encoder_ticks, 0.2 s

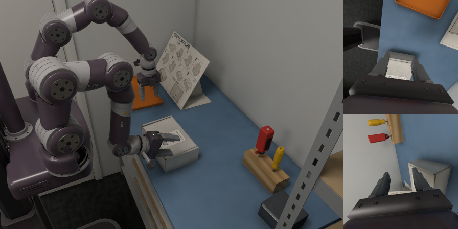R joints -12 8 82 101 11 -76 -88, 427 -155 183, 91 0 -42, -42 0 -91, 60. L joints -2 32 26 88 0 35 -86, 477 178 189, -1 0 -100, 100 3 -1, 60. Torso joints 862. Base. Camera 60 -840 956, 36 69 -63, 89 -46 1
1916,2134,2982,3193,2170,1188,1048,60,2029,2407,2344,3048,2044,2446,1065,60,862,0,0,2048

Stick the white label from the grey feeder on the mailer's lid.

done
